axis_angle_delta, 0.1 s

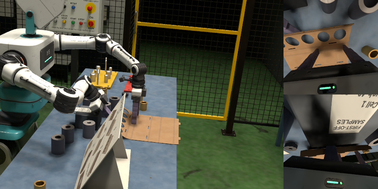R 481 -3 27, 59 19 -79, 0 97 24, 0. L 571 110 18, 0 0 -100, 1 100 0, 105. Base. Camera 700 -1744 825, -5 94 -34, 99 9 8

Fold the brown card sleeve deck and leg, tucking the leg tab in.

right position: 1.3 0.1 1.7; rotation: 0.73 -0.66 -0.20 0.2
left position: 0.0 0.0 -1.5; rotation: -0.13 0.68 -0.72 0.2; gripper: 10.5
base: 0.0 0.0 0.0
